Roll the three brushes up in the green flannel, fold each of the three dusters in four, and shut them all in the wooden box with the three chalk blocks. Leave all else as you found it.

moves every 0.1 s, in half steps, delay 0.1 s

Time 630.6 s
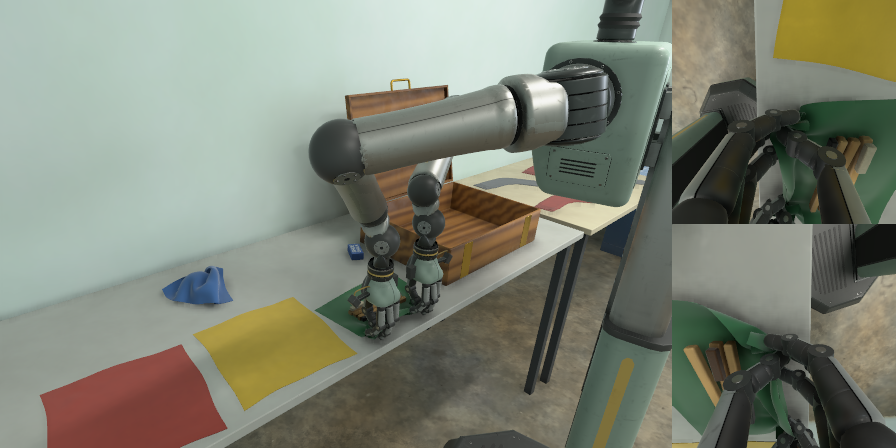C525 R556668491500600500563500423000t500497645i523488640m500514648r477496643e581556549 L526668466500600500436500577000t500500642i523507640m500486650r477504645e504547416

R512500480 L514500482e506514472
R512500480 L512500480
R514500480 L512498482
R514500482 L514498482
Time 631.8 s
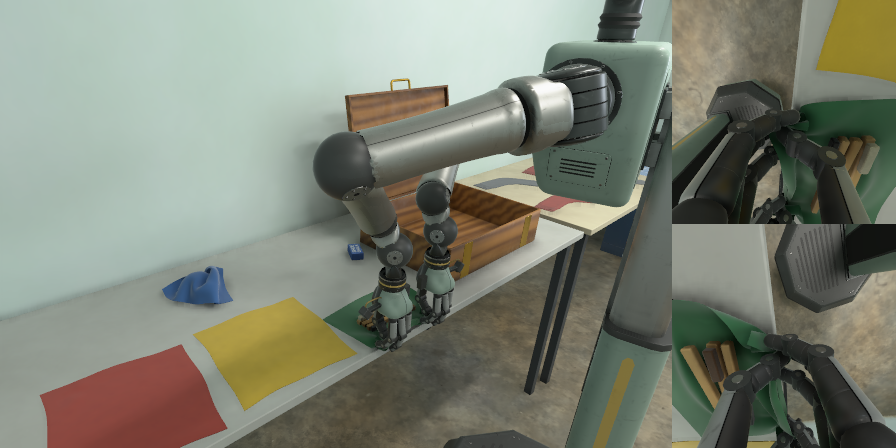C525 R561668481500600500563500423000t500497645i523488640m500514648r477496642e581562543 L532668457500600500436500577000t500500642i523507640m500486650r477505644e506549405

hold
R508500494502498500500 L506498494502498502500
R512500488t500523485 L512498488r500507496
R512500488t500516489i500505502m500483493r500501500 L512500488t500489493i500496502m500520491r500502498
R508498492t500506496i500511505m500487496r500504502 L508500492t500498499i500492504m500514494r500496500
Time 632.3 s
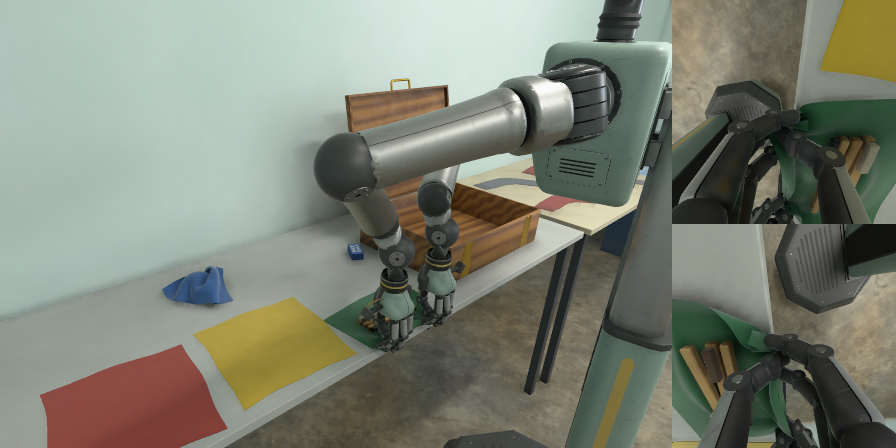C525 R562668480500600500564500423000t500497645i523488640m500514648r477496642e581562542 L532668456499600500436499577000t500500642i523507640m500486650r477505644e506550404

R506498496t500494500i500518506m500494498r500511504 L506498496t500510502i500485505m500506496r500486503
Rt500489500i500517504m500498498r500515504 Lt500515503i500484505m500502496r500482504
Rt500487500i500515503m500500498r500514503 Lt500517503i500487503m500501496r500484503
Rt500489500r500508501 Lt500514502m500499497r500491501
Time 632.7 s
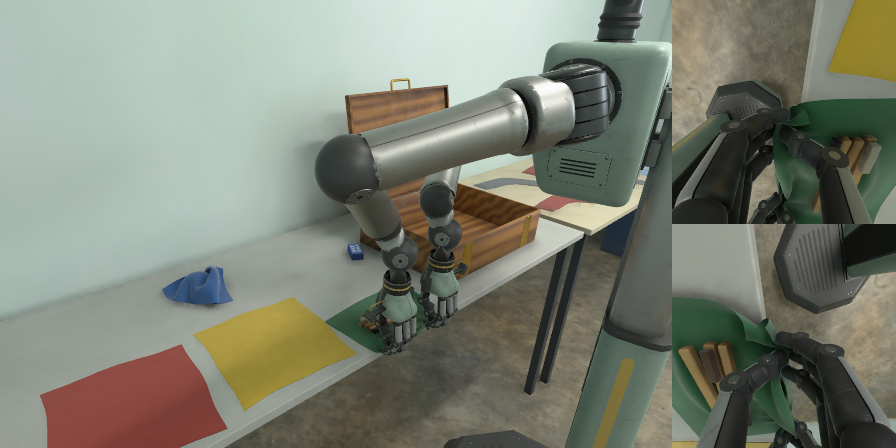C525 R563668479500600500564500423000t500493645i523503645m500511647r477505646e581562541 L533668455499600500436499577000t500506643i523495645m500489648r477496645e506550403

Rt500495500 Lt500505501m500498500
Rt500499500i500503500r500501500 Lt500501500i500498500m500498501r500498500
Rt500498500i500505500m500504500r500504500 Lt500501500i500496500m500496501r500497500
Lt500501500
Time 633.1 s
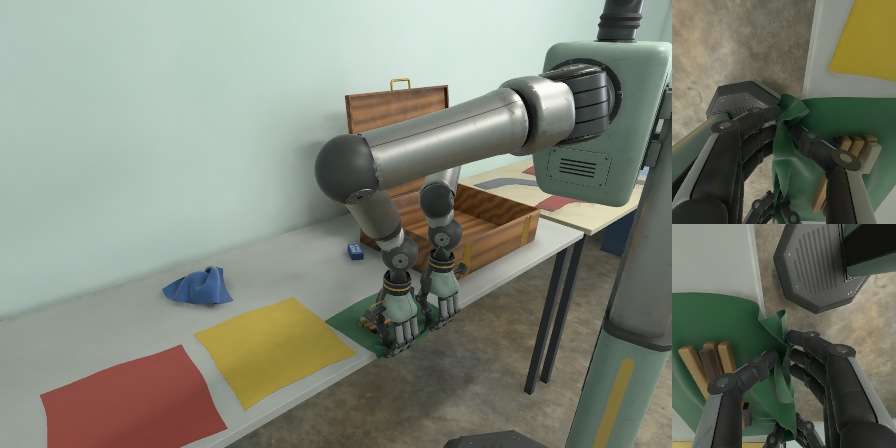C525 R563668479500600500564500423011t500484645i523512647m500513646r477513647e581562541 L533668455499600500436499577012t500517645i523487647m500487646r477487646e506550403

Ri500503500r500503500
Lm500498500r500498500
Rt500496500i500504500m500504500r500504500 Lt500503500i500496500m500496500r500496500
Rt500497500r500503500
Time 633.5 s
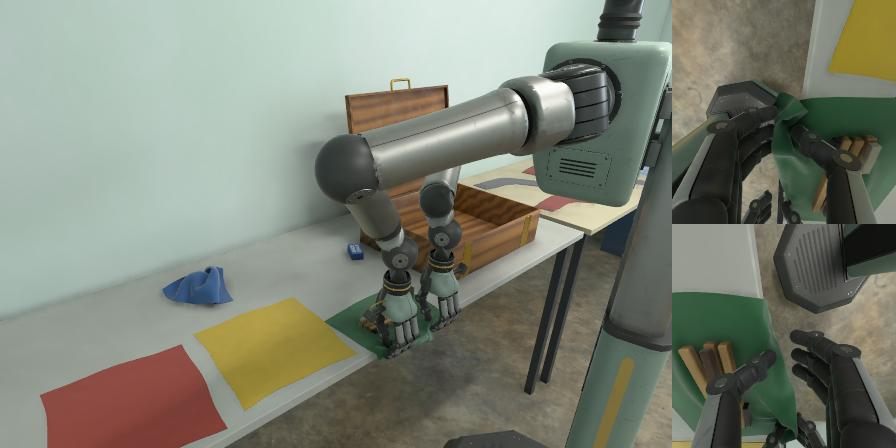C525 R563668479500600500564500423016t500482645i523516647m500516646r477516647e581562541 L533668455499600500436499577016t500518645i523484647m500484646r477484647e506550403

Ri500503500
Li500499500
hold
Rt500498500i500501500m500501500r500502500 Lt500502500i500499500m500499500r500499500
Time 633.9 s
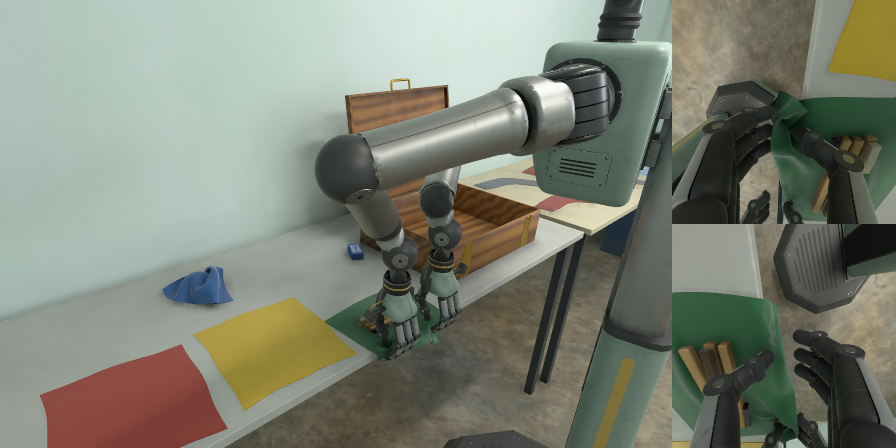C525 R563668479500600500564500423022t500480645i523519647m500519646r477519647e581562541 L533668455499600500436499577022t500520645i523481647m500481646r477481647e506550403

Rt500496500i500503500m500503500r500504500 Lt500504500i500497500m500497500r500497500
hold
hold
hold
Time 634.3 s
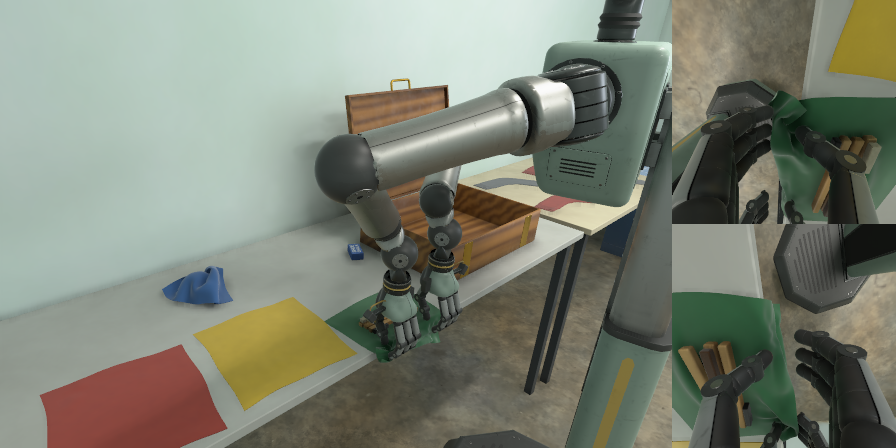C525 R563668479500600500564500423027t500477645i523521647m500521646r477522647e581562541 L533668455499600500436499577027t500523645i523479647m500479646r477479647e506550403

hold
Rt500498500i500502500m500502500r500501500 Lt500501500i500499500m500499500r500499500
R502492500t500497500i500504500m500504500r500503500 L502492500t500503500i500496500m500496500r500496500
R502482500t500499500i500502500m500502500r500501500 L502482500t500501500i500499500m500499500r500499500
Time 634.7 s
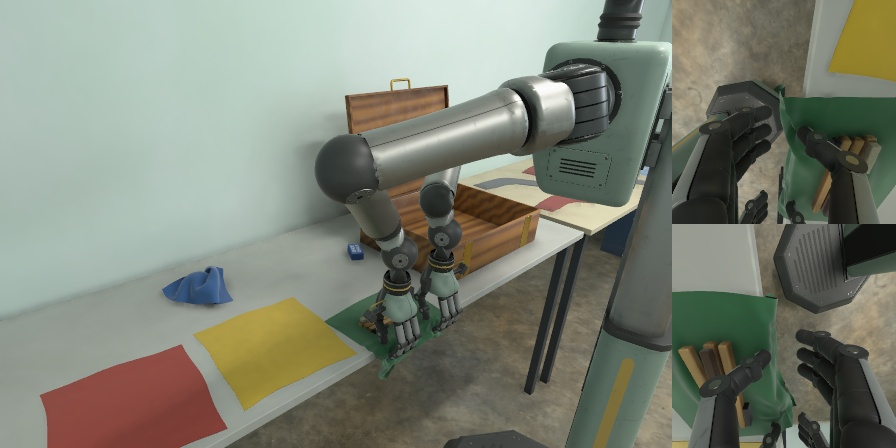C525 R563668479500600500564500423030t500475645i523523647m500523646r477523647e580562541 L533668455499600500436499577029t500524645i523478647m500478647r477478647e506549403

R502468500t500496500i500504500m500504500r500504500 L502468500t500504500i500496500m500496500r500496500
R504460502t500498500i500501500m500501500r500502500 L502458500t500501500i500499500m500499500r500499500
R504456502t500495500i500504500m500504500r500505500 L502456500t500504500i500496500m500496500r500496500
R502458504t500499500i500501500m500501500r500501500 L500458502t500501500i500499500m500499500r500499500
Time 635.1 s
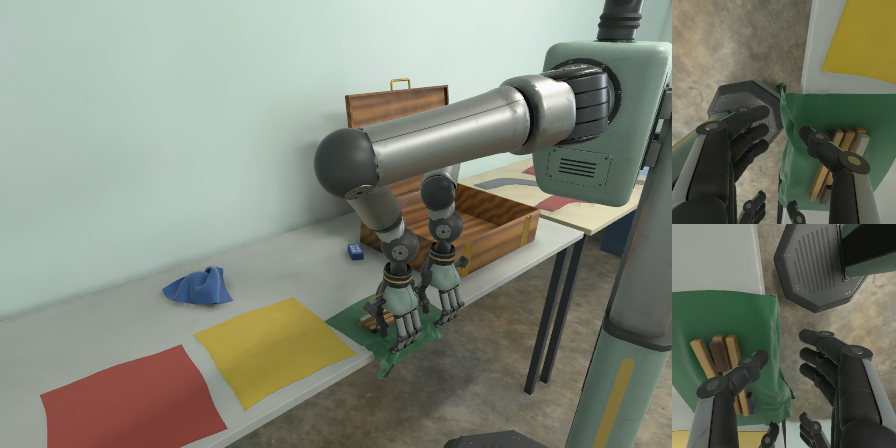C525 R563661479500600500564500423036t500472645i523526647m500526646r477526647e580558543 L533661454499600501436499577035t500527645i523475647m500474647r477474647e506545400

R498466508t500496500i500504500m500504500r500504500 L494464506t500504500i500496500m500496500r500496500
R494474516t500499500i500501500m500501500r500501500 L488472512t500501500i500499500m500499500r500499500
R490480520t500495500i500505500m500504500r500504500 L484482516t500504500i500496500m500496500r500496500
R488484524t500499500i500501500m500501500r500501500 L480486518t500501500i500499500m500499500r500499500
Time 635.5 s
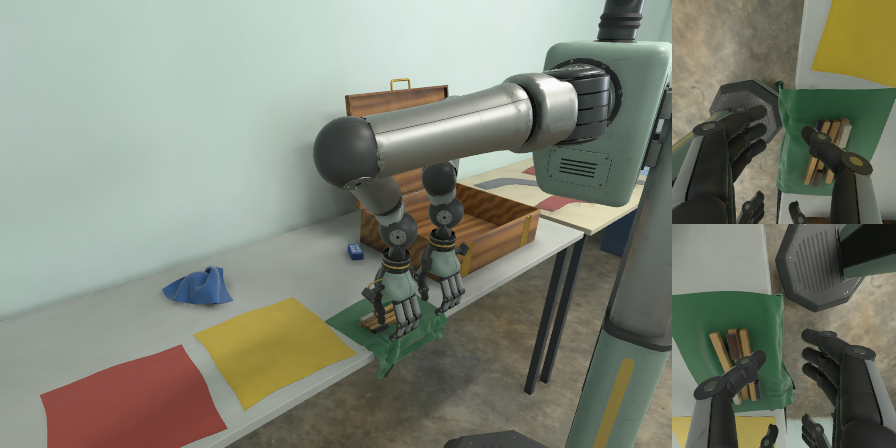C525 R562655481500600500564500423042t500470645i523529647m500529646r477529647e579555545 L532655456500600501436499577040t500529645i523472647m500472647r477472647e506543399

R488486526t500496500i500504500m500504500r500504500 L478486518t500504500i500496500m500496500r500496500
R490488526t500499500i500501500m500501500r500501500 L478486518t500501500i500499500m500499500r500499500e494484514
R490488526t500495500i500504500m500504500r500504500 L478486518t500504500i500496500m500496500r500496500
R488486526t500499500i500501500m500501500r500501500 L480486518t500501500i500499500m500499500r500499500
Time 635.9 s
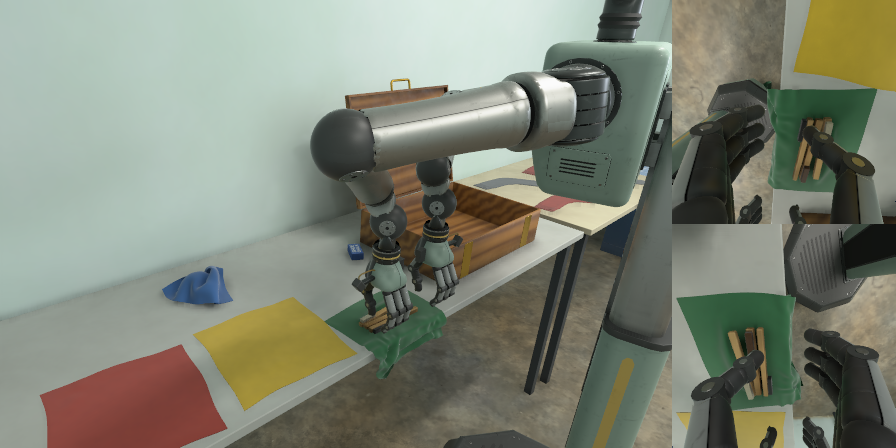C525 R559652486500600500564500423047t500467645i523532647m500532646r477532647e580552550 L527652460500600501436499577045t500532645i523469647m500469647r477469647e505540402

R488486526t500495500i500504500m500504500r500504500e502480518 L480486518t500504500i500496500m500496500r500496500
R488486526t500499500i500501500m500501500r500501500e498472512 L478486518t500501500i500499500m500499500r500499500
R488486526t500495500i500504500m500505500r500504500e500474514 L480486518t500505500i500496500m500496500r500496500
R490486526t500499500i500501500m500501500r500501500 L478486518t500501500i500499500m500499500r500499500
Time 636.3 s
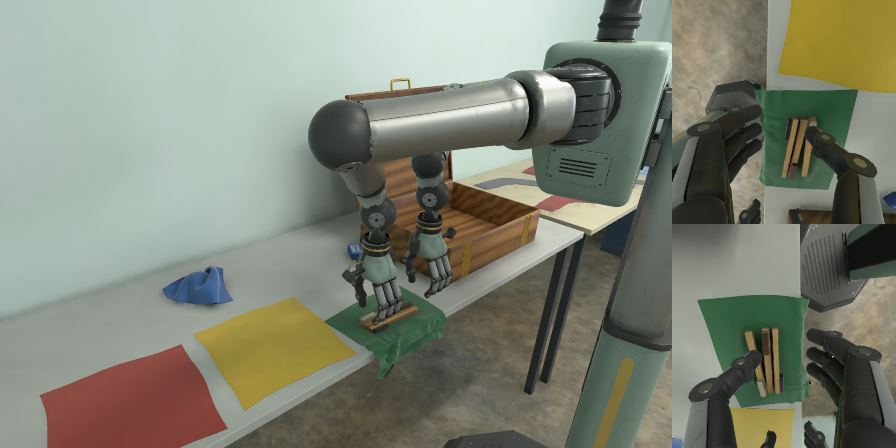C525 R556650492500600500564500423053t500464645i523534647m500534646r477534647e580548553 L522649464500600500436499577050t500534645i523467647m500467647r477467647e504538404

R490488526t500496500i500504500m500504500r500505500 L478488518t500505500i500496500m500496500r500496500
R490488524t500493500i500507500m500507500r500507500 L482488518t500507500i500494500m500494500r500494500
R494492516t500490500i500510500m500510500r500510500 L490492510t500510500i500491500m500491500r500491500
Rt500488500i500512500m500512500r500511500 Lt500512500i500489500m500489500r500489500
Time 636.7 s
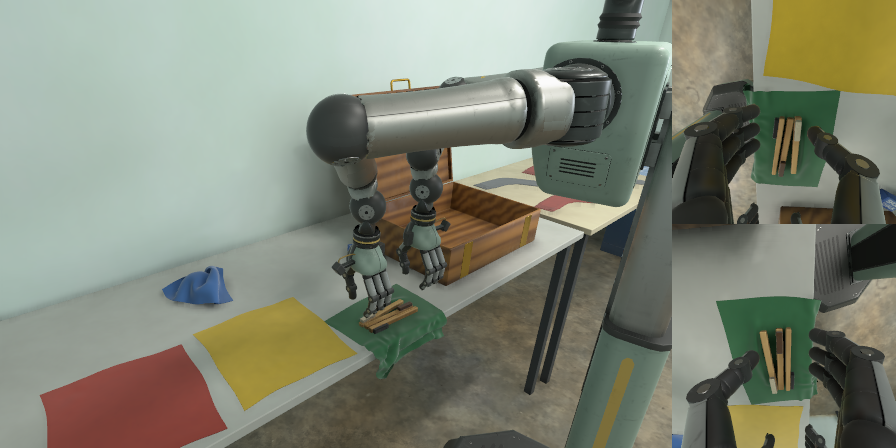C525 R553647497500600500564500423060t500461645i523538647m500538646r477538647e582545557 L517647467500600501436499577057t500538645i523463647m500463647r477463647e503536406

Rt500487500i500512499m500512500r500512499 L502498500t500512500i500488500m500488500r500488500
Rt500487500i500512499m500512500r500512499 Lt500513500i500488500m500488500r500488500
R502498500t500487500i500512500m500512500r500512500 Lt500513500i500488500m500488500r500488500
Rt500490500i500509500m500509500r500509500 Lt500512500i500489500m500489500r500489500
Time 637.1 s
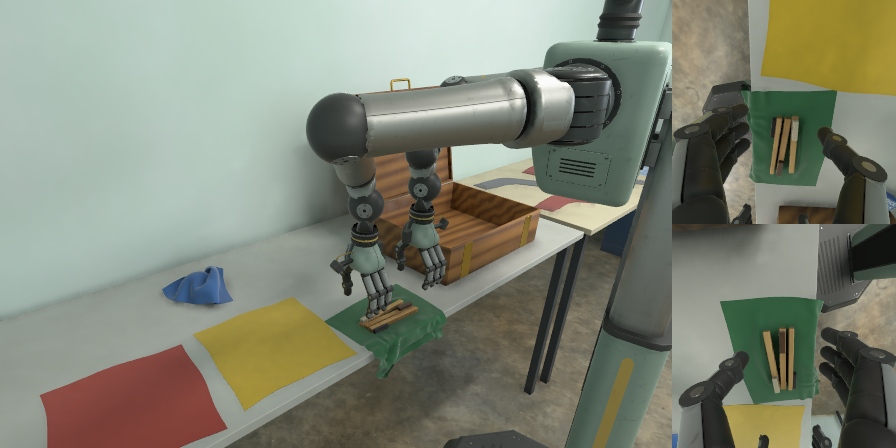C525 R553647498500600500564500423087t500448645i523551647m500552647r477551647e582544557 L516647468500600501436499577083t500551646i523450647m500450647r477450647e503536407

Lt500508499
Li500496499
hold
Ri500501500r500501500
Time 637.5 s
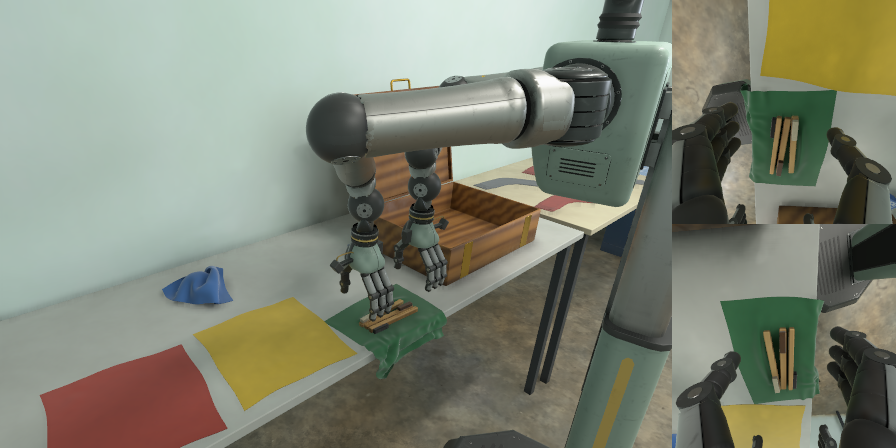C525 R553647498500600500564500423104t500439645i523560647m500560647r477560647e582544557 L516647468500600501436499577103t500561645i523440647m500440647r477440647e503536407

hold
R504498502 L504498500 B500501499
R506498502 L506498502 B500502499
R506498504 L506498502 B500503498
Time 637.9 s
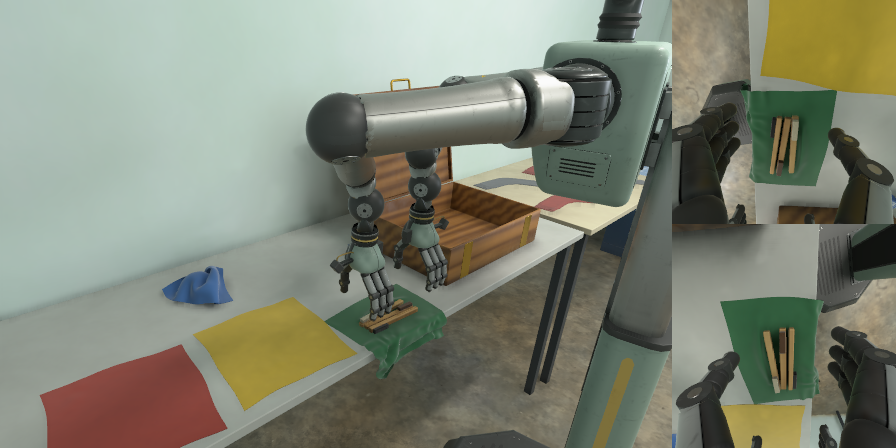C525 R553647498500600500564500423105t500438645i523561647m500561647r477561647e582544557 L516647468500600501436499577105t500562645i523439646m500439647r477439647e503536407

R506498504502498502500 L506498502500498500500 B500504498
R506498504 L508498504 B500506497
R508500504500498500500 L510498504 B500507497
R508500506 L512498504 B500507496
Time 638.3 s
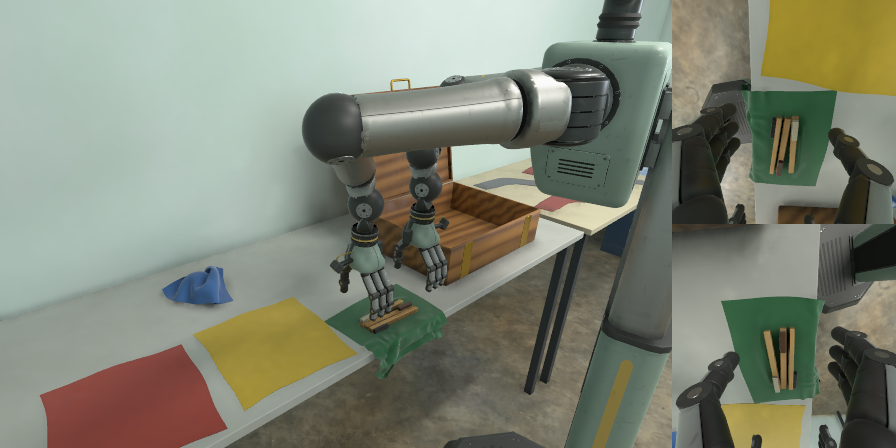C525 R553647498499600501564501423105t500438645i523561647m500561647r477561647e581544557 L516647468500600500436499577105t500562645i523439646m500439647r477439647e502536407

R510498508500498500500 L512498504500498500500 B501507495
R512498510500498500500 L514498508 B501509495
R512498512500498500500 L514498508500498500500 B500510494
R512500510500498500500 L514498506500496500500 B500511494
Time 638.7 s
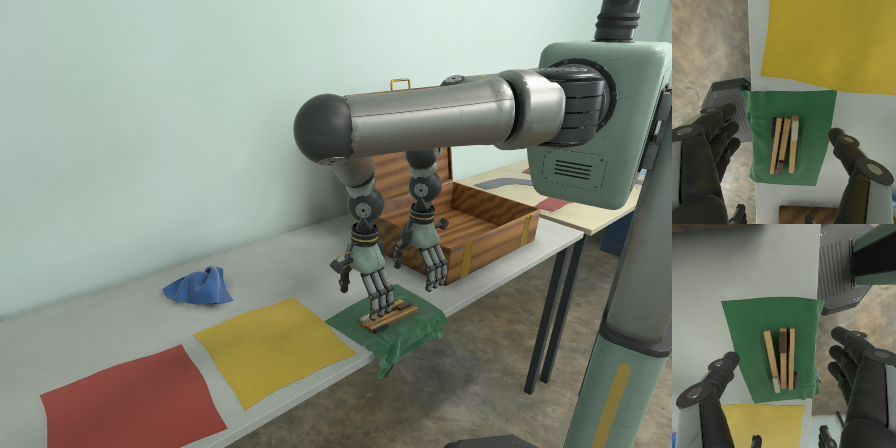C525 R553647498500600501564501423105t500438645i523561647m500561647r477561647e582544557 L516647468500600500436499577105t500562645i523439646m500439647r477439647e499537408

R512498508500498500500 L516498504 B500511494
R514498510500496500500 L518498506500498500500 B501512493
R514498512 L518498510500498500500 B501513492
R514500514500498500500 L518498512500496500500 B501514492
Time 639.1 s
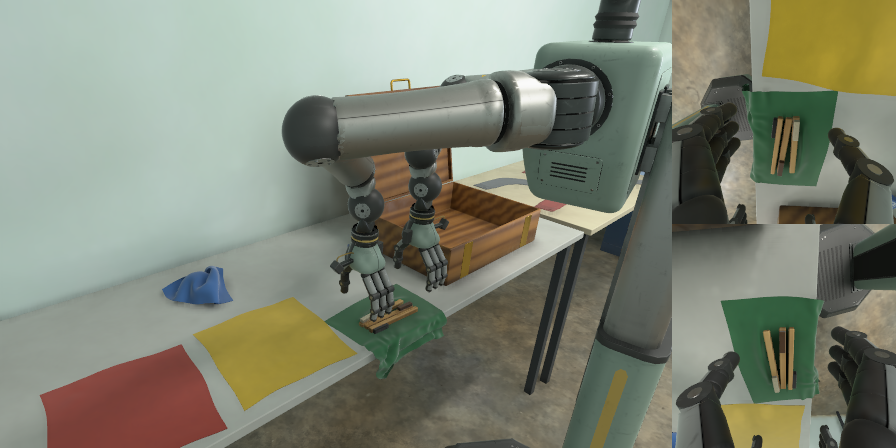C525 R553647498500600501564501423105t500438645i523561647m500561647r477561647e582544557 L516647468500600501436499577105t500562645i523439646m500439647r477439647e495538408

R514500514500496500500 L518498508 B500514492
R516498512 L518498506500496500500 B500515492
R518498512500496500500 L520498508 B500516491
R518498512500496500500 L520498510500496502500 B501516491
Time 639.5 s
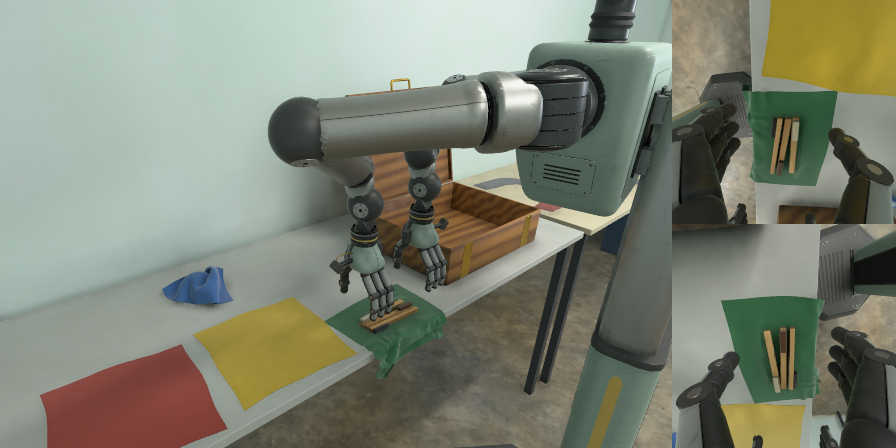C525 R553647498500600501564501423105t500438645i523561647m500561647r477561647e583543556 L516647467500600501435500576105t500562645i523439646m500439647r477439647e489538410

R516500516500496500500 L520498510 B501516491
R516500518 L522498512500496500500 B501516491
R516498516500496500500 L522498510 B501517490
R518498514 L522498508500496500500 B501517490
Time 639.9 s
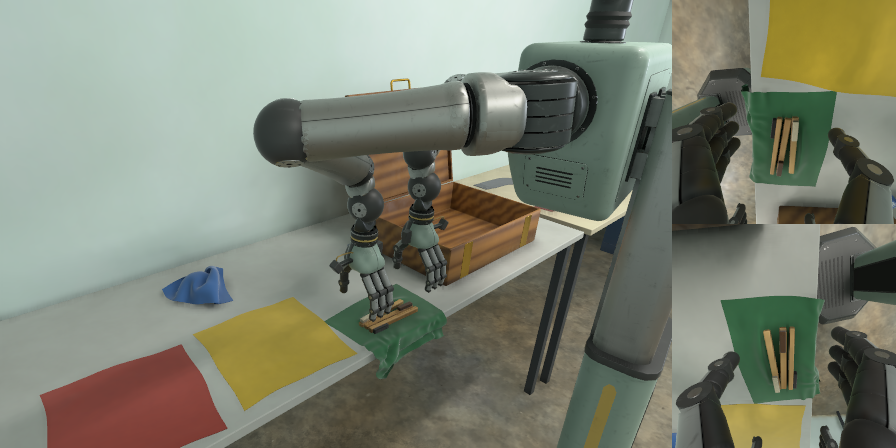C525 R553647498500600501564501423105t500438645i523561647m500561647r477561647e584543555 L516647468500600501436499577105t500562645i523439646m500439647r477439647e482540413

R518498514500496500500 L522498510500496500500 B500517490
R518498514500496500500 L522498510500496500500e504502528 B500517490
R518498516500496500500 L522498510500496500500e502496526 B501517490
R518500516500496500500 L522498512500496500500e504502526 B501517491
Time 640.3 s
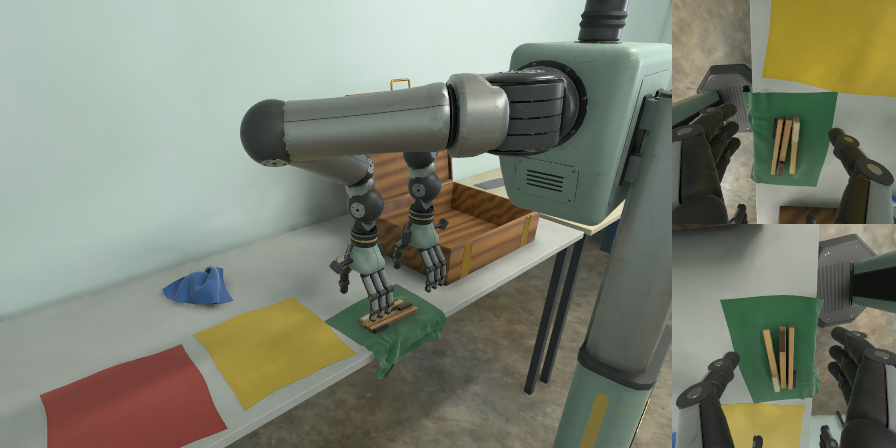C525 R553647497500600501564501423105t500438645i523561647m500561647r477561647e585543554 L516647467500600501436499577105t500562645i523439646m500439647r477439647e478540415

R518500518500496500500 L522500512500496500500 B501518491
R516498514500496500500 L522500508500496500500 B501517490
R516498514500496502500e514490514 L522498508500496500500 B501517490
R516498514500496502500 L520498510500496500500 B500516491
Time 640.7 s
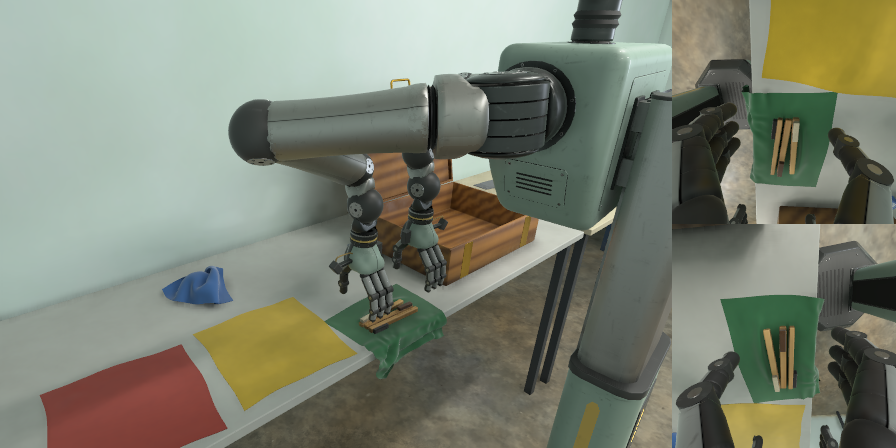C525 R552647498500600501564501423105t500438645i523561647m500561647r477561647e586541552 L515647467500600501436499577105t500562645i523439646m500439647r477439647e472541420

R518498514500496500500 L522498510500496500500 B500516491
R518500514 L520498510 B501516491
R516500514500496500500 L520498508500496500500 B501516491
R514498512 L518498508 B500515491
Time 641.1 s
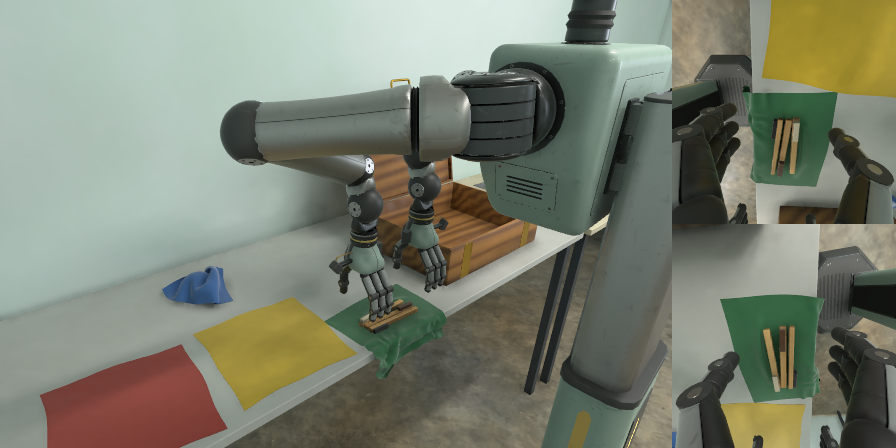C525 R552647497500600501564501423105t500438645i523561647m500561647r477561647e587540551 L516647467500600501436499577105t500562645i523439646m500439647r477439647e469542422

R514498512500496500500 L518498506500498500500 B500514492
R514498512 L520498508500496500500 B501514492
R514498510500498500500 L518498508 B501513493
R512500510500498500500 L516498508500498500500 B500512493
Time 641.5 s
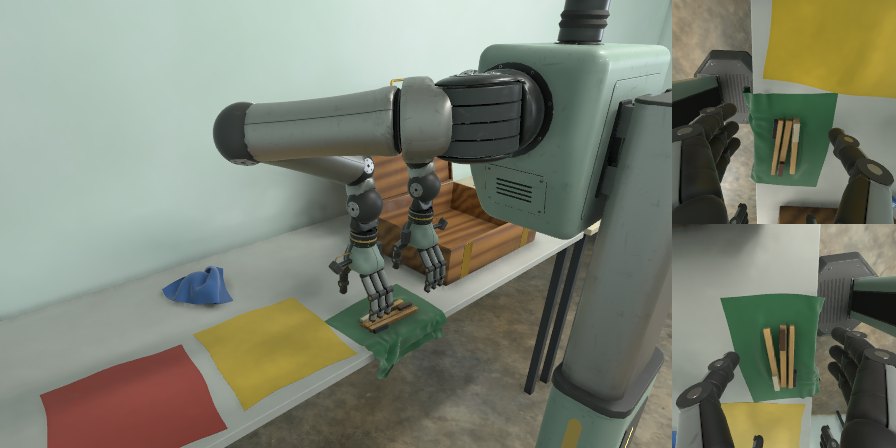C525 R552647497500600501564501423105t500438645i523561647m500561647r477561647e589540550 L515647467500600501435500576105t500562645i523439646m500439647r477439647e465543425

R512500510500496500500 L514498506500498502500 B500511493
R512498508 L514498506500496502500 B501511494
R512498508500498500500 L514498506 B501510495
R510500508 L510500504 B500509495
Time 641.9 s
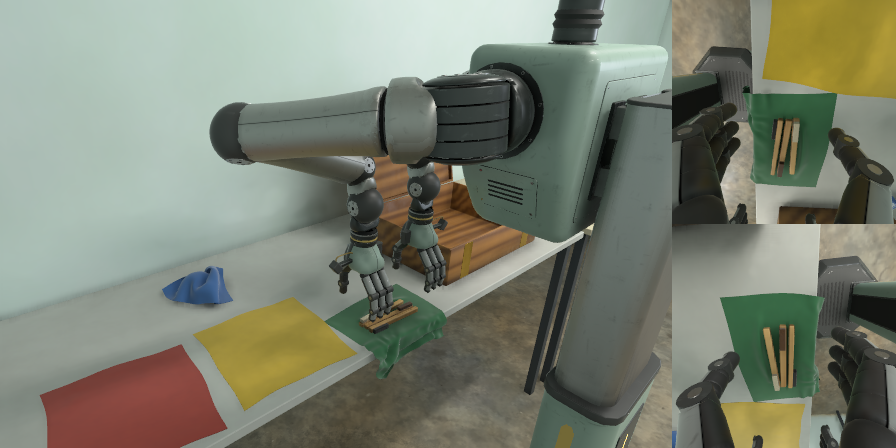C525 R552647497500600501564501423105t500438645i523561647m500561647r477561647e590539548 L515646467499600501436499576105t500562645i523439646m500439647r477439647e462544429

R508500506500498500500 L510500504500498500500 B500508495
R508498504 L510498502 B500507496
R508498504 L510498502 B500506496
R508498504 L508498502 B500505497
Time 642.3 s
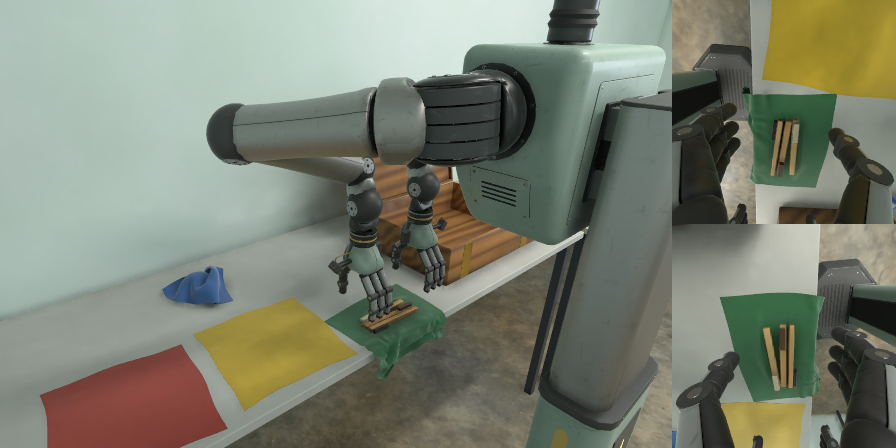C525 R552647497500600501564500423105t500438645i523561647m500561647r477561647e592539547 L515647467499600500436499577105t500562645i523439646m500439647r477439647e461544430

R506498504500498500500 L506498502500498500500 B500505498
R504500502 L506500502 B500504498
R502500500
hold
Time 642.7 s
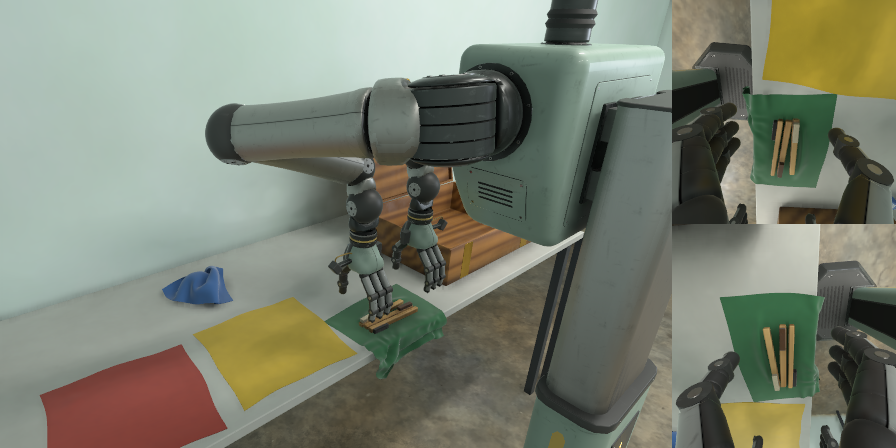C525 R552647497500600501564500423105t500438645i523561647m500561647r477561647e592539546 L515647467500600500436499577105t500562645i523439646m500439647r477439647e460545431

R504498500
hold
L502498498
hold
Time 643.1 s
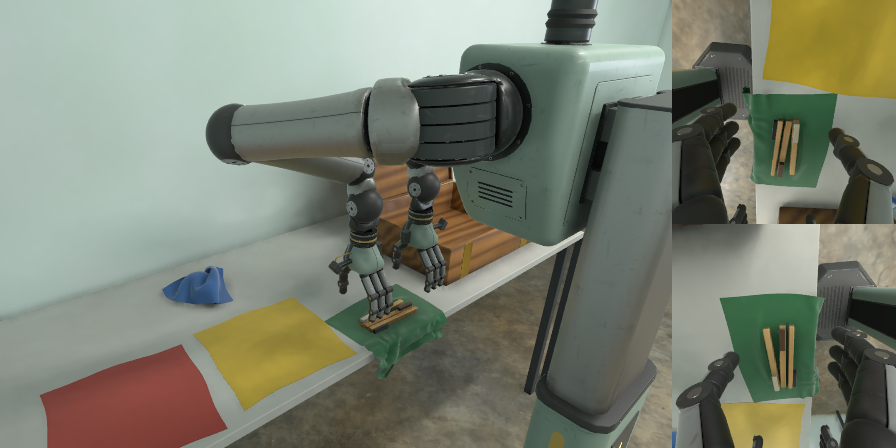C525 R552647497500600501564500423105t500438645i523561647m500561647r477561647e592539546 L515647467500600500436499577105t500562645i523439646m500439647r477439647e460545431

hold
hold
R494506496t500501500i500499500m500499500r500499500 L496500502500514500500t500499500i500502500m500501499r500501499
R484514492t500504500i500498500 L490500506500526500500t500498500
R480516490500498500500t500501500i500499500 L488500508500532500500t500497500i500501500m500499500r500499500
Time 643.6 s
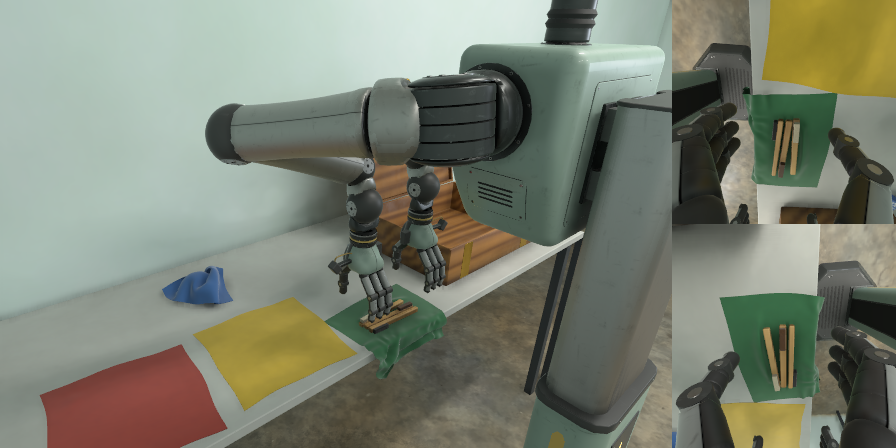C525 R551648497500600500564500423104t500438645i523560647m500560647r477560647e590540545 L515647467500600500441499581104t500561645i523440646m500440647r477440647e460544431

R480514492t500502500i500499500m500499500r500499500 L486498508500532500500t500494501i500502501m500501501r500500501
R480516492t500507501i500496501m500496501r500496501 L486498510500532500500t500499500i500502500m500503500r500502500
R480516490t500501500i500497500m500497500r500497500 L488500510500532500500t500497500i500505500m500505500r500505500
R482516492500498500500t500501500i500499500m500499500r500499500 L490500508500532500500i500504500m500504500
